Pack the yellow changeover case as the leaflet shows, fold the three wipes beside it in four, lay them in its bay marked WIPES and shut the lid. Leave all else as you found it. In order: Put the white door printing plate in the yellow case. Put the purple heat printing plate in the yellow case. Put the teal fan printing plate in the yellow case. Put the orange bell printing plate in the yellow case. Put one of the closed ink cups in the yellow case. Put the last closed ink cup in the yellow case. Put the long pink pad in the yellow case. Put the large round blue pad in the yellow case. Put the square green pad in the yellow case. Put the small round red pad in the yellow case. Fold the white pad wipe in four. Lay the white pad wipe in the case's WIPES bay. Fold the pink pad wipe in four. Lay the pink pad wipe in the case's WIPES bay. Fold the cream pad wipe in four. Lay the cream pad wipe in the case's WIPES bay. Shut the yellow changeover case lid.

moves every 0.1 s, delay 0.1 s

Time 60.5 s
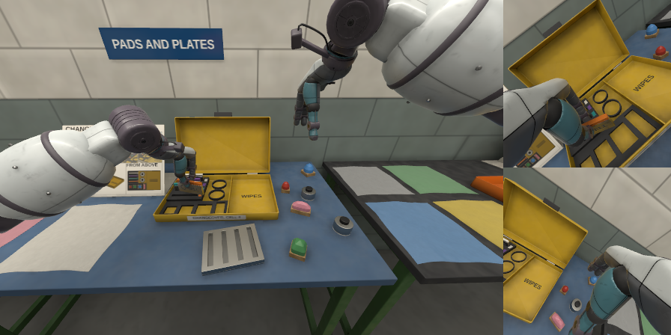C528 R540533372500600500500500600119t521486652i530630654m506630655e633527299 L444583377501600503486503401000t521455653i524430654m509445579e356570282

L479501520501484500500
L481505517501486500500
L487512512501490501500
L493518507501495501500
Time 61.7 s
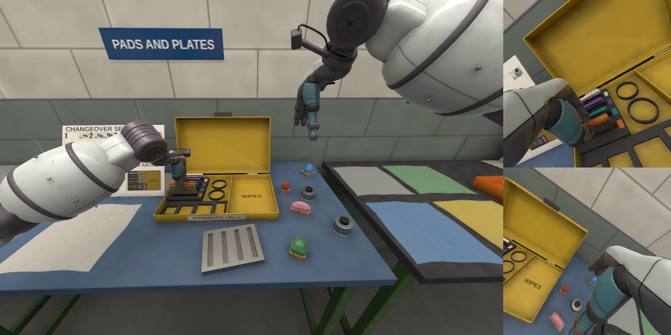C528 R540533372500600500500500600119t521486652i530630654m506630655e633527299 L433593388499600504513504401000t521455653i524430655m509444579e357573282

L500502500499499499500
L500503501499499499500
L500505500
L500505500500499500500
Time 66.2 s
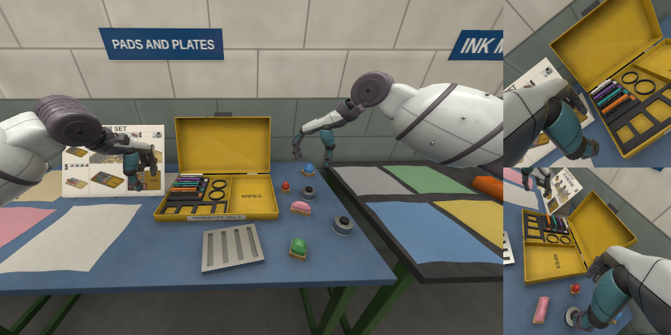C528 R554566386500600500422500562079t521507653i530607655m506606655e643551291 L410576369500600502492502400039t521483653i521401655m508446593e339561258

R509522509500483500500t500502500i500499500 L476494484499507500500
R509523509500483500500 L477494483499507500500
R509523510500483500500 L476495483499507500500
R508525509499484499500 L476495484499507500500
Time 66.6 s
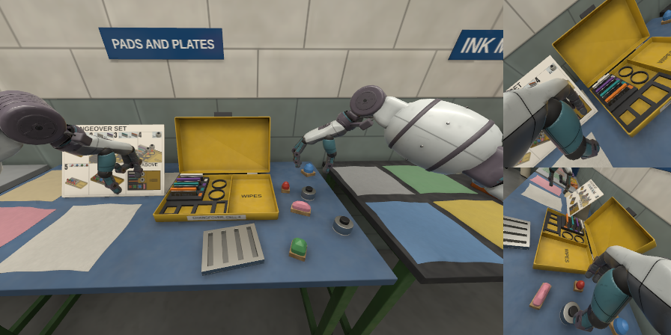C528 R557576390500600501408499540077t521509653i530606655m506607654e640556293 L400574362500600501482501402039t521483653i521401655m508446593e334556245

R508524509499485499500 L476494484499507500500
R506527507500488500500e492508507 L476495483499506500500
R504529505500492500500e496508502 L477495484500506500500
R503529502500496499500 L479495485500506500500
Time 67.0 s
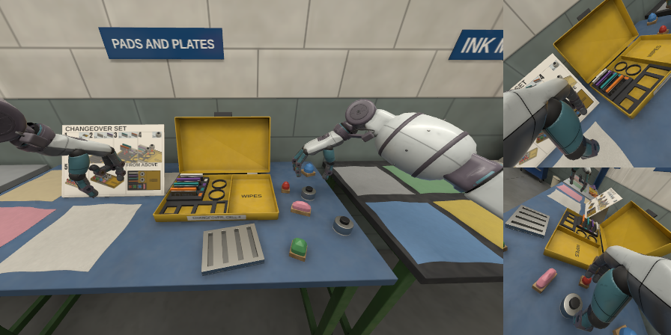C528 R560586392499600500403499524077t521509653i530606655m506607654e637560296 L391572356500600501474501404039t521483653i521401655m508446593e332552236

R502527500500498499500 L481495486499506500500
R501521501 L485496490499504499500
R500515501 L490498493499503499500
R500507500500500500500 L495500497
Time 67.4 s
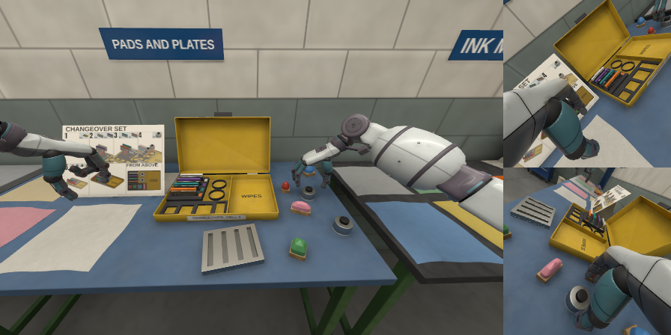C528 R561596393500600500402500521077t521509653i530606655m506607654e636564295 L384570351500600500467501406039t521483653i521401655m508446593e330547227

R500502500 L498500499500500500500
hold
hold
R500502500t500502500i500498500m500498500
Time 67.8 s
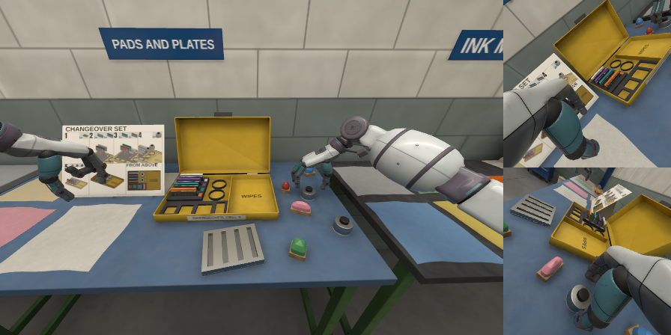C528 R560597393500600500402500521077t521509653i530606655m506607654e636565295 L383570350500600500466501406039t521483653i521401655m508446593e329546225

R500505500i500499500m500499500
R500508499t500507500i500496500m500498500
R499510499t500501500i500499500
R499512499t500503500i500498500
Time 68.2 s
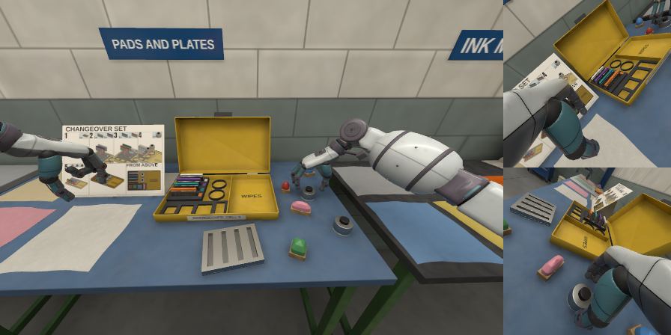C528 R560600393500600500402500521071t521513653i530603655m506605655e637566295 L383570350500600500466500406039t521483653i521401655m508446593e329546225

R499512499t500499500m500498500
R500509499
R500506499
hold
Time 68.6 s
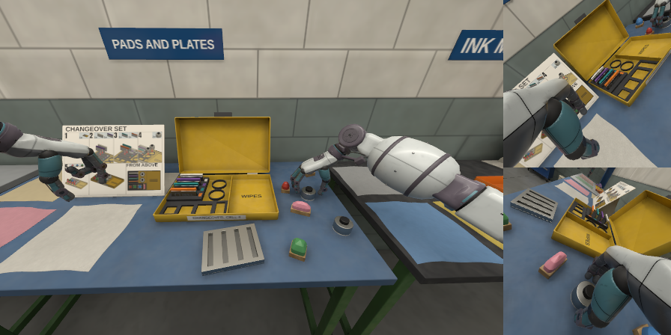C528 R560604392500600500402500521070t521513653i530603655m506603655e637568294 L383570350500600500466500406039t521483653i521401655m508446593e329546225

R500501500
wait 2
Rt500504500i500497500m500496500
Rt500505500i500495500m500495500
Rt500505500i500495500m500495500
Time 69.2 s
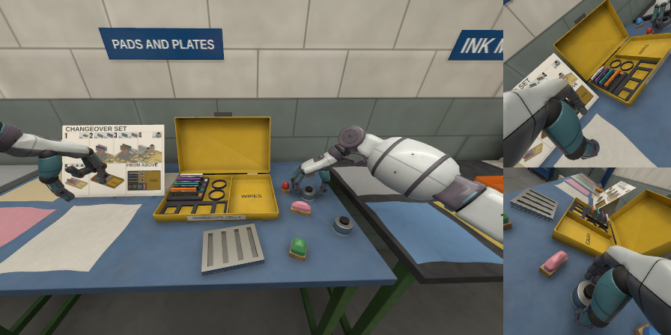C528 R560605392500600500402500521065t521515653i530600655m506600655e637568294 L383570350500600500466500406039t521483653i521401655m508446593e329546225

Rt500504500i500495500m500495500
Rt500504500i500495500m500495500
Rt500504500i500495500m500495500
Rt500504500i500495500m500495500
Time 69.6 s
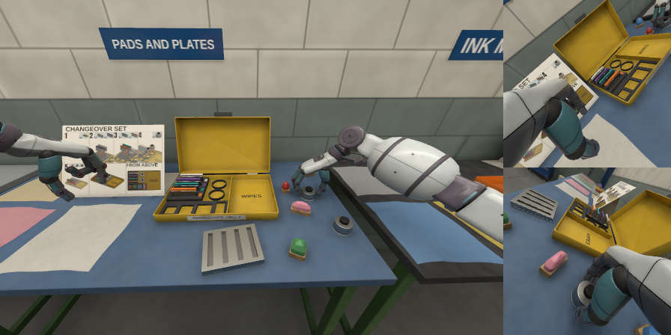C528 R560605392500600500402500521055t522519653i530595655m506595655e637568294 L383570350500600500466500406039t521483653i521401655m508446593e329546225

Rt500504500i500495500m500495500
Rt500499500i500499500m500499500
Rt500507499i500495499m500498499
Rt501515497i500491498m500496498
Rt501522496i500487497m500493498
hold
Rt501521496i499486497m500492498
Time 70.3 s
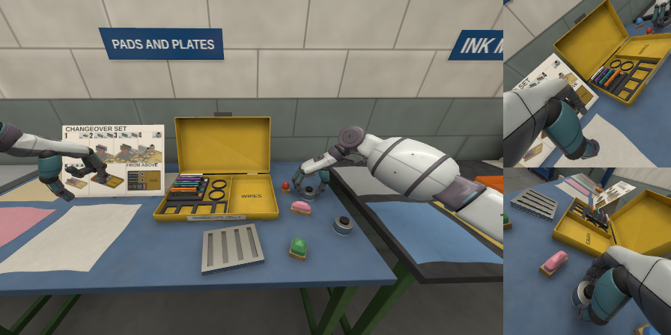C528 R560605392500600500402500521048t522523653i530591654m506592654e637568294 L383570350500600500466500406039t521483653i521401655m508446593e329546225

hold
hold
R500498500
R500495500
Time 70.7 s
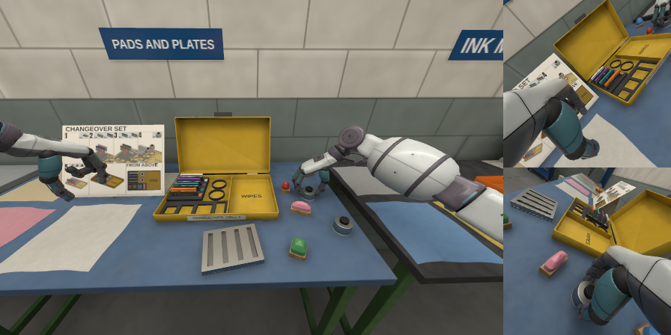C528 R560605392500600500402500521048t521523653i530591654m505591654e637568294 L383570350500600500466500406039t521483653i521401655m508446593e329546225

R500492500
R499489500e501493501
R499481500e501489502
R499472500
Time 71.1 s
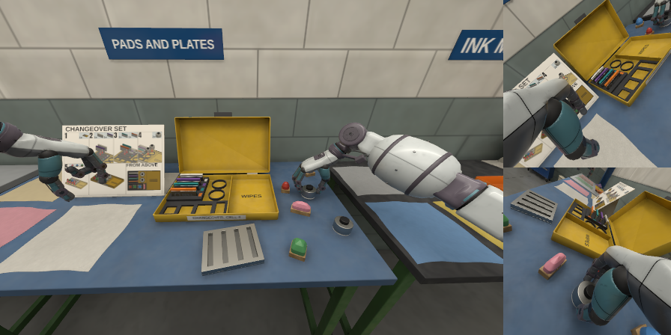C528 R560601392500600500402500521048t521523653i530591654m505591654e637566295 L383570350500600500466500406039t521483653i521401655m508446593e329546225

R497468500
R492470501
R482479504
R472489505
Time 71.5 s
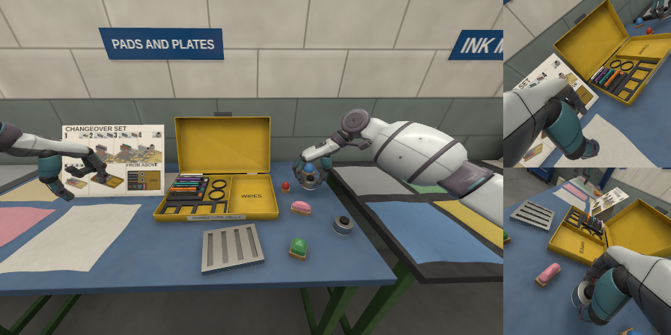C528 R559590393500600500402500521048t521523653i530591654m505591654e636562297 L383570350500600500466500406039t521483653i521401655m508446593e329546226

R465496507e483497515
R462498507e481496517
R461499507e479498517
R461499507e478501516
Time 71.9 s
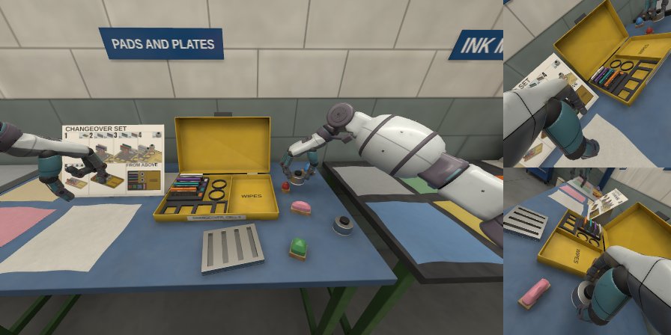C528 R543587395500600499402500521048t521523653i530591654m505591654e626560305 L383570350500600500466500406039t521483653i521401655m508446593e329546225

R461499507e478499516
R461500506e478499515
R462499507e477498515
R462499507
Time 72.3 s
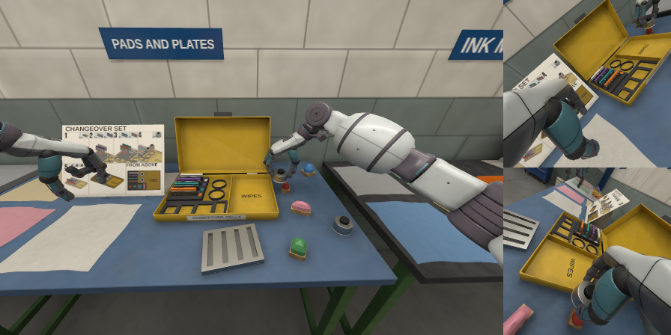C528 R528587398500600499402500521048t521523653i530591654m505591654e619560310 L383570350500600500466500406039t521483653i521401655m508446593e329546225

R461499507
R461499507
R462499507
R462500506e473496513
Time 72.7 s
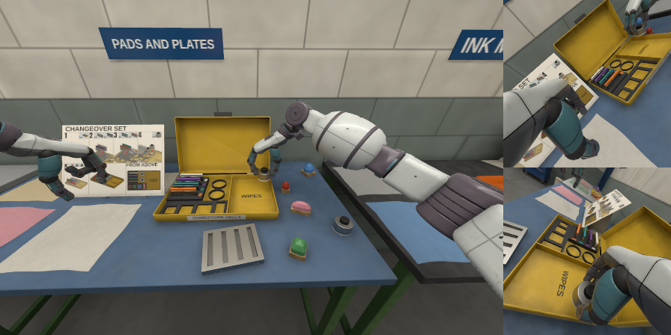C528 R510587402500600499402500521048t521523653i530591654m505591654e604560319 L383570350500600500466500406039t521483653i521401655m508446593e329546225

R462500506e473495512
R462499507e471495512
R461499507e470497511
R461499507e469496511
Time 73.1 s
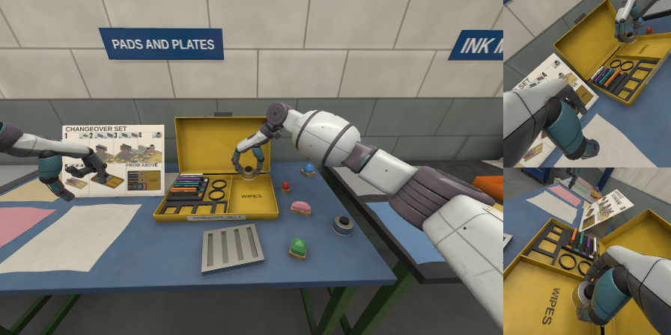C528 R494587405500600499402501521048t521523653i530591654m505591654e591558324 L383570350500600500466500406039t521483653i521401655m508446593e329546226

R461500507e468495510
R462499507
R462499506
R463500506
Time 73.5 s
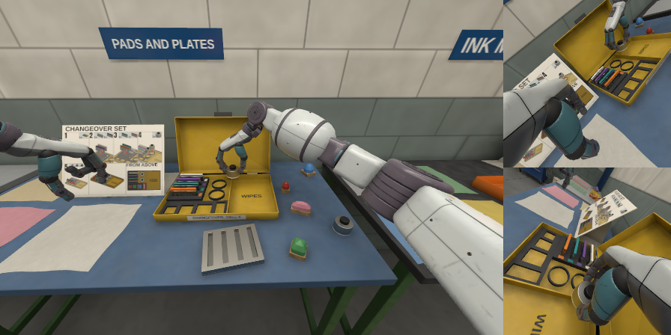C528 R479587407500600499402500521048t521523653i530591654m505591654e580556327 L383570350500600500466500406039t521483653i521401655m508446593e329546225

R467504506
R472510505
R483518503
R492523502e495509499
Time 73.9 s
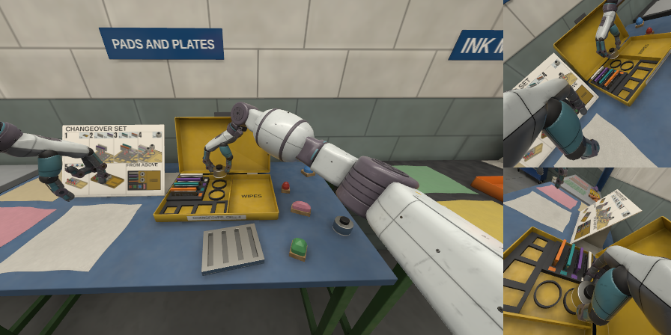C528 R465589410500600499402500521048t521523653i530591654m505591654e567556329 L383570350500600500466500406039t521483653i521401655m508446593e330546226

R498521501e501508499
R500515500
hold
R500501500
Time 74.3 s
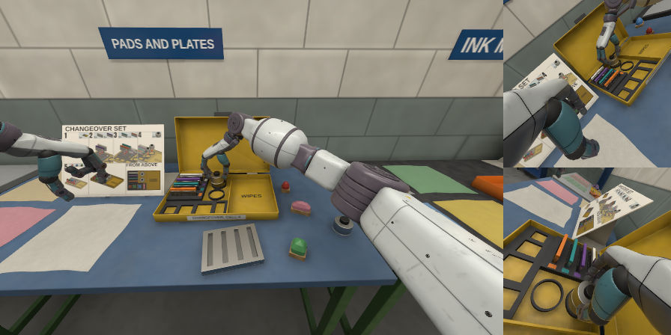C528 R463598410500600499402500521048t521523653i530591654m505591654e565559329 L383570350500600500466500406039t521483653i521401655m508446593e329546225

hold
hold
R501500500
hold
R502501500
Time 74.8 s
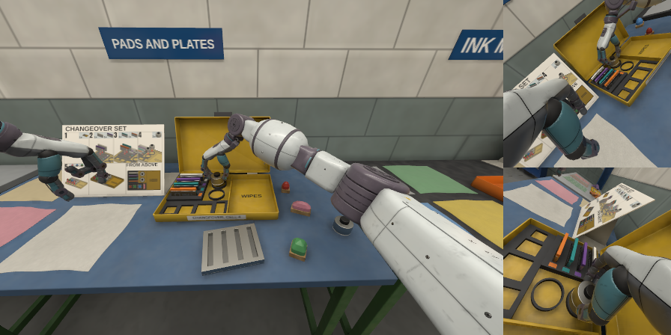C528 R463598410500600500402500521048t521523653i530591654m505591654e566560329 L383570350500600500466500406039t521483653i521401655m508446593e329546225

R502501500
R503502500
R502503500
R502504500
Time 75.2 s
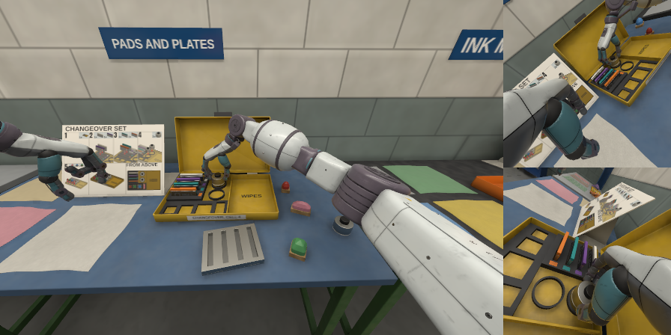C528 R464599410500600500402500521048t521523653i530591654m505591654e566561329 L383570350500600500466500406039t521483653i521401655m508446593e329546225

R500504500
R500504500
R500504499
R500504499
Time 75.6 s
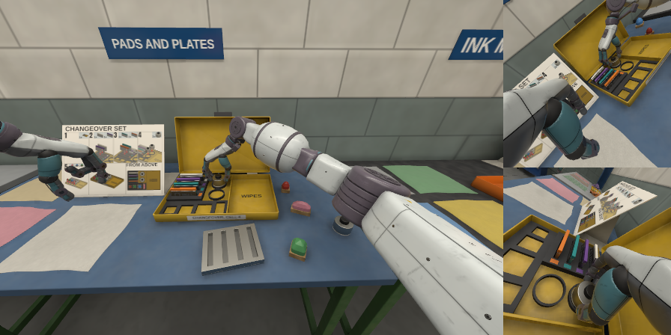C528 R464601410500600500402500521048t521523653i530591654m505591654e566562328 L383570350500600500466500406039t521483653i521401655m508446593e329546225

R500503500
R500502500
R500501500
hold
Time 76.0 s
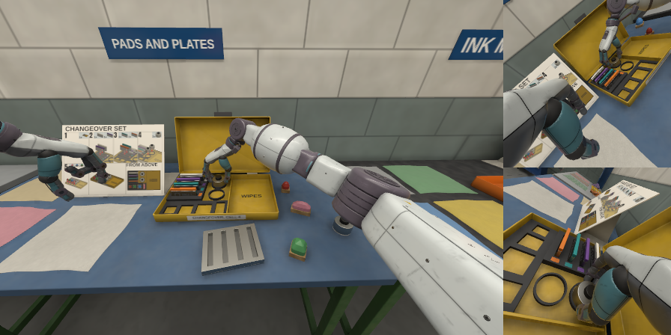C528 R464602410500600500402500521048t521523653i530591654m505591654e566562328 L383570350500600500466500406039t521483653i521401655m508446593e329546225

hold
R500501500t501511498i500493499m500496499
Rt501500500i500499500m500499500
Rt500499500i500501500m500501500
hold
Rt500499500i500501500m500501500
Ri500501500m500502500
Rt500496500i500505500m500506500
Rt500494500i500508500m500508500
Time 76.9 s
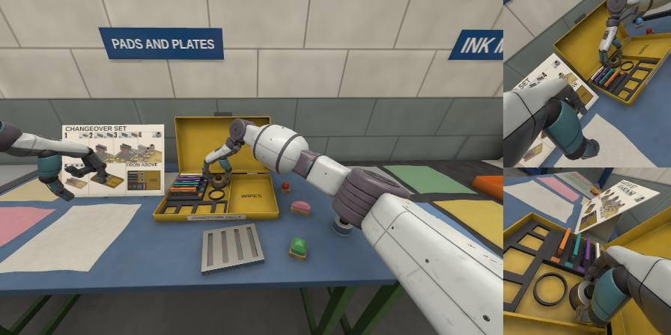C528 R464603410500600500402500521054t521520653i530594654m505595654e566563328 L383570350500600500466500406039t521483653i521401655m508446593e329546225

Rt500496500i500506500m501505500
hold
hold
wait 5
R500498500
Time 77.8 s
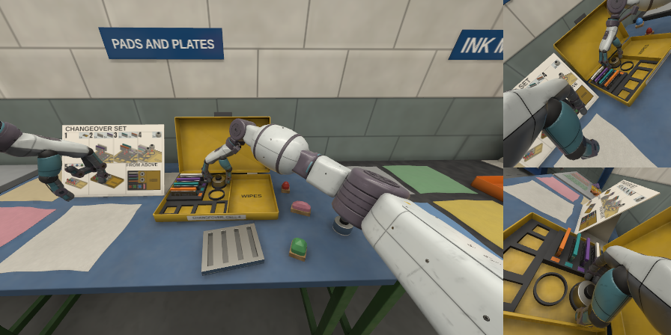C528 R464603410500600500402500521064t521516653i530600654m506600654e566563328 L383570350500600500466500406039t521483653i521401655m508446593e329546225

R500494500
R500493500
hold
hold
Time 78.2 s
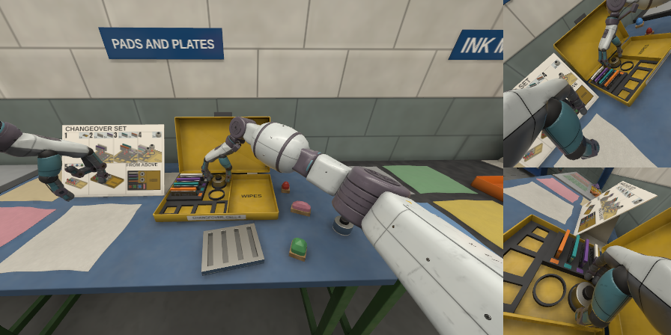C528 R464601410500600500402500521064t521516653i530600654m506600654e566562329 L383570350500600500466500406039t521483653i521401655m508446593e329546226

hold
R500494500t500497500i500503500m500503500
R500486500t500496500i500504500m500504500
R501477499
R504473497m500502500e505485501
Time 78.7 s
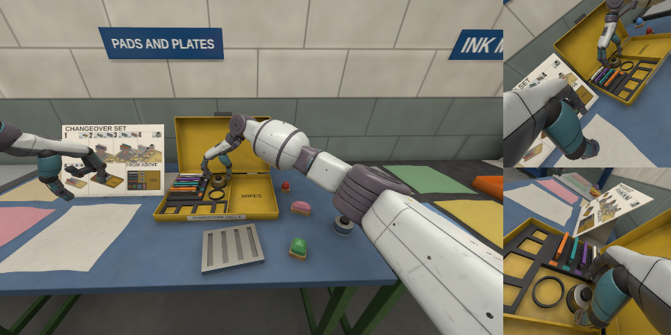C528 R464596410500600500402500521070t521513653i530603654m506603654e566559329 L383570350500600500466500406039t521483653i521401655m508446593e329546225

R512475493e516487499
R522482489e526494497
R531492484e536502494
R536497481e542505491
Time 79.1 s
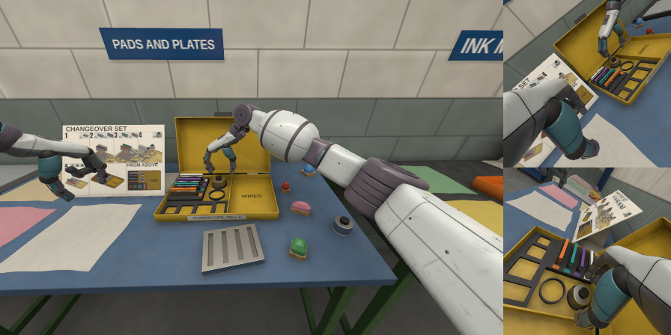C528 R473588406500600500402500521071t521512653i530604654m506604654e577557328 L383570350501600500466501406039t521483653i521401655m508446593e329546225

R538500480e544507488
R538500480e542506487
R538500479
R538500479
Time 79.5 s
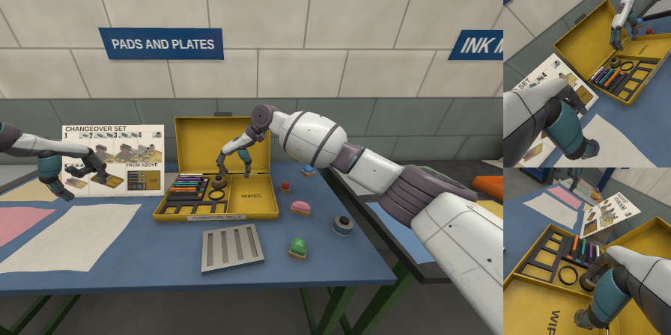C528 R489588397500600501402500521071t521512653i530604654m506604654e595559322 L383570350501600500466501406039t521483653i521401655m508446593e329546225

R538500479
R539500479
R539501479e538501480
R538501480
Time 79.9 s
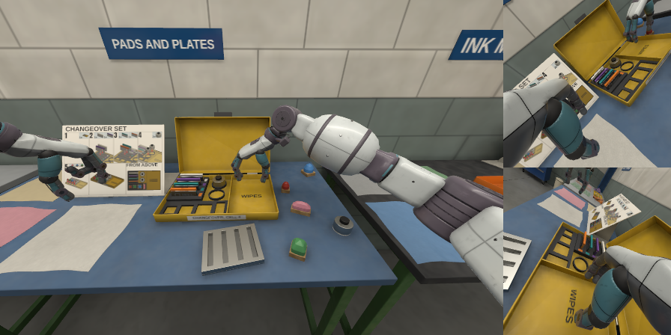C528 R503587389500600501402500521071t521512653i530604654m506604654e608561316 L383570350501600500466501406039t521483653i521401655m508446593e329546225

R538500480
R538500479
R538500480
R539500480e532500475
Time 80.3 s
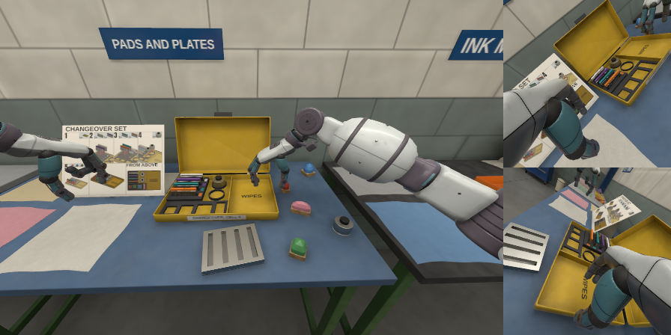C528 R519587380500600501402500521071t521512653i530604654m506604654e623562307 L383570350501600500466501406039t521483653i521401655m508446593e329546225

R539500480e532498473
R539500479e531498472
R538500479e529498472
R538500480
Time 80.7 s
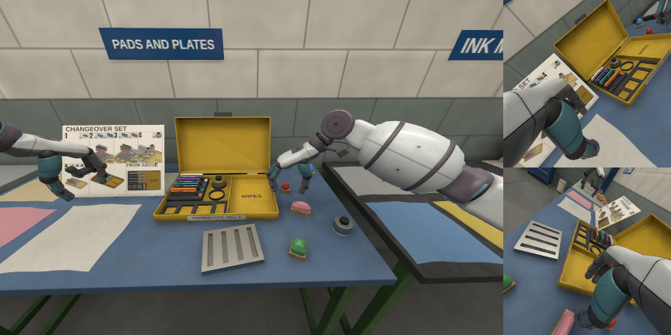C528 R535587371500600501402500521071t521512653i530604654m506604654e637562296 L383570350501600500466501406039t521483653i521401655m508446593e329545225

R538500480
R538501480
R538500480
R538500479e524494467
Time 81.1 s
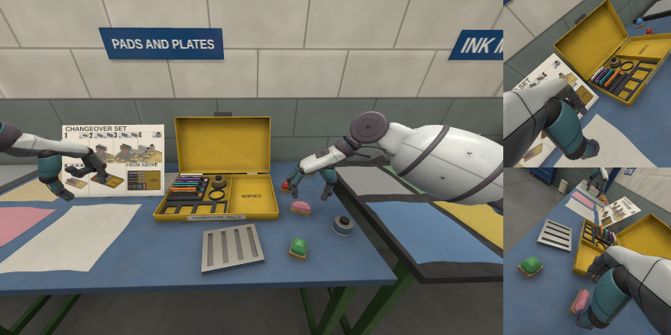C528 R552587363500600501402500521071t521512653i530604654m506604654e648561283 L383570350501600500466501406039t521483653i521401655m508446593e329546225

R538500479e523492466
R538500480e521492466
R536502481
R533506483
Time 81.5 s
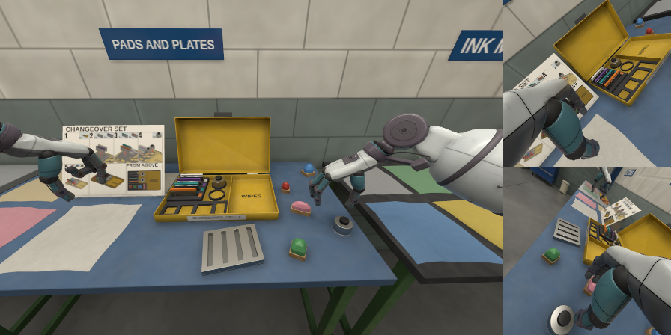C528 R569588353500600501402500521071t521512653i530604654m506604654e660558265 L383570350501600500466501406039t521483653i521401655m508446593e329546225

R524513488
R514520493
R505521497
R502516499
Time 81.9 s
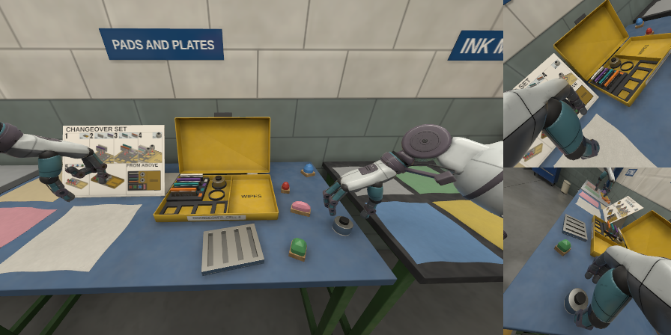C528 R576594349500600500402500521071t521512653i530604654m506604654e663559258 L383570350500600500466501406039t521483653i521401655m508446593e329546225

R500508500
R500503500
hold
hold
R500502500
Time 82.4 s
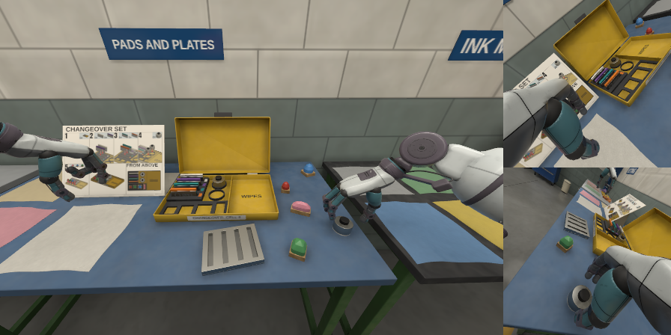C528 R577597349500600500402500521071t521512653i530604654m506604654e664560257 L383570350500600500466500406039t521483653i521401655m508446593e329546225

R500504500
R499507500
R499508500
R499509501
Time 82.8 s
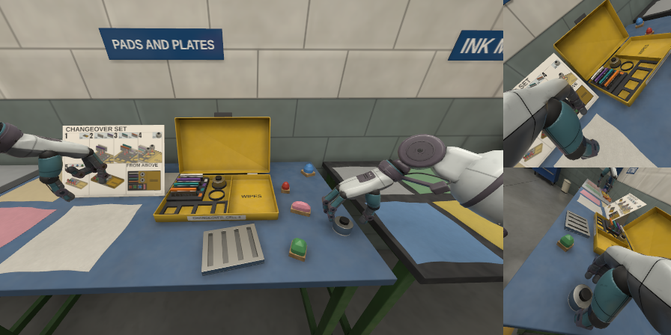C528 R576599349500600500402500521071t521512653i530604654m506604654e664560257 L383570350500600500466500406039t521483653i521401655m508446593e329546225

R500509501
R499510500
R499510500
R499508500
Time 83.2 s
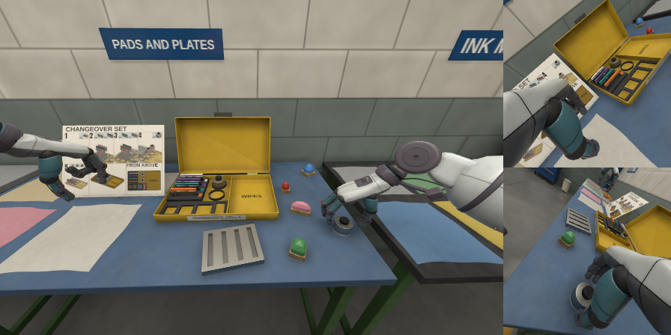C528 R576603349500600500402500521071t521512653i530604654m506604654e664561257 L383570350500600500466500406039t521483653i521401655m508446593e329546225

R500505500
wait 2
R500500500
hold
Rt500503500i500498500m500498500
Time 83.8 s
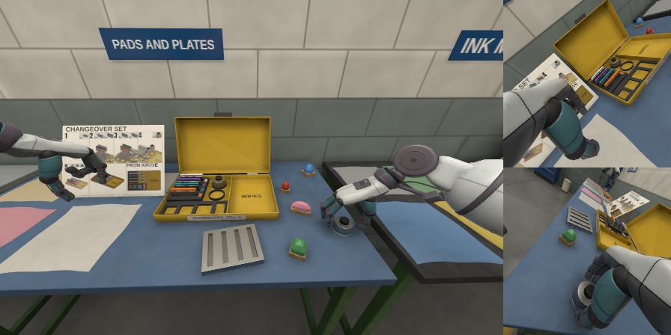C528 R576605350500600500402500521071t521512653i530604654m506604654e664562256 L383570350500600500466500406039t521483653i521401655m508446593e329546225

Rt500506500i500495500m500495500
Ri500495500
Rt500505500i500495500m500495500
Rt500504500i500495500m500495500
Rt500504500i500495500m500495500
